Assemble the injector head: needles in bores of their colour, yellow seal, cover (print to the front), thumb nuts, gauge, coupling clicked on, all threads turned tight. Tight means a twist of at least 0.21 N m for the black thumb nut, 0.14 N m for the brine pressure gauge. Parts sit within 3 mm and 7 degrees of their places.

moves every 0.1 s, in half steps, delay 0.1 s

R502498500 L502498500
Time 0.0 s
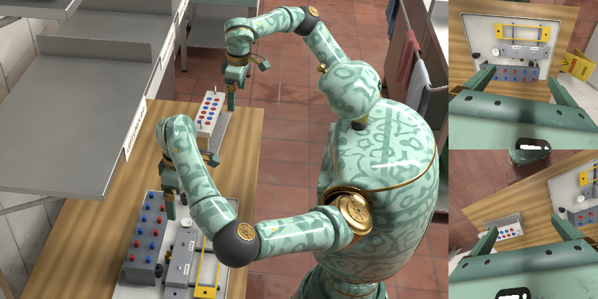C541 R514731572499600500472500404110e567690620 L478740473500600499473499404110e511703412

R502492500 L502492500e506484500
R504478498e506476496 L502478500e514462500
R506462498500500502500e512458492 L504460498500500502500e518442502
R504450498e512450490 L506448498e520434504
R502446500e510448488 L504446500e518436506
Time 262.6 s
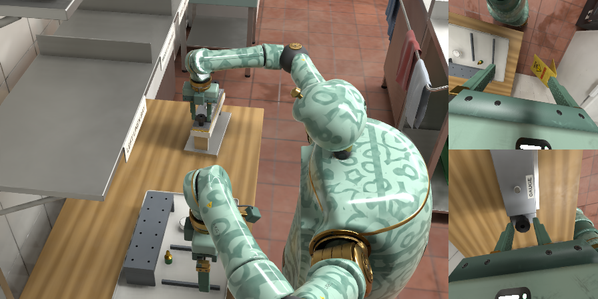C541 R487768595501600501599499488040e559711599 L497721412500600499490499401110e528669347

R500500500500500500476
hold
hold
hold
R502500500500506500500
R502500500500526500500
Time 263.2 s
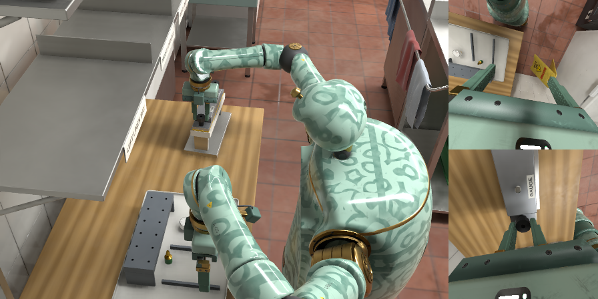C541 R487768595501600501599499488029e559711599 L497721412500600499490499401110e528669347

R502500500500548500500
R502500500500574500500
R502500500500594500500
R502500500500602500500
R502500498500604500500e500490500
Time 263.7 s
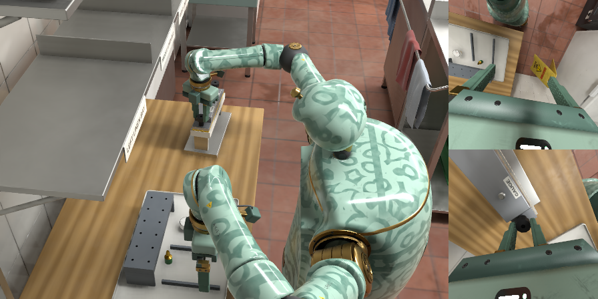C541 R486768595501600501573500431029e559711599 L497721412500600499490499401110e528669347

R502500498500604500500
R502500498500604498500
R502500498500604498500
R502500498500604498500
R504500498500604500500
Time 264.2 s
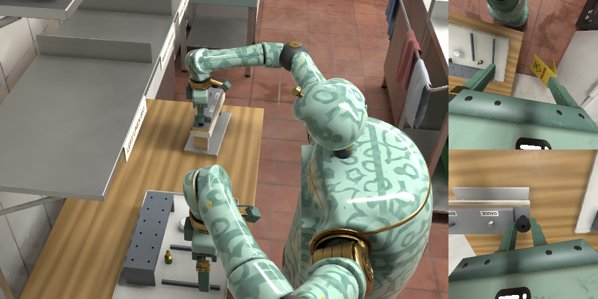C541 R486768595501600501482501402029e559709599 L497721412500600499490499401110e528668347

R504500498500602500500
R502500496500584498500
R502500496500566498500e496492500
R502500496500552498500
R502500496500542498500
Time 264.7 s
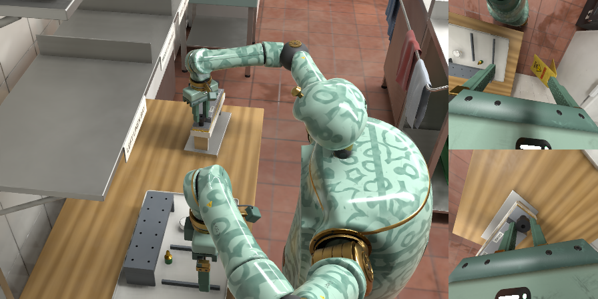C541 R486768595501600501417501444029e559708599 L497721412500600499490499401110e528668347

R502500496500540498500
R502500496500536498500
R502500496500524500500
hold
hold
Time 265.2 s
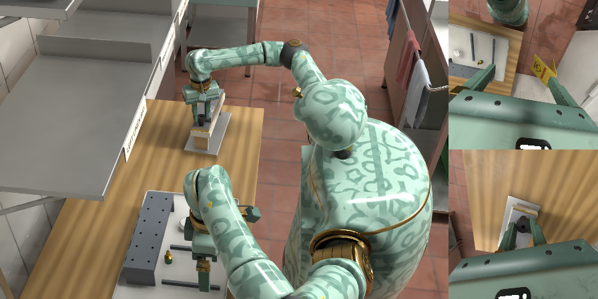C541 R487768595501600501405501470029e559708599 L497721412500600499490499401110e528668347

R502500498500532500500
R502500498500558500500
R500500500500542500500
hold
hold
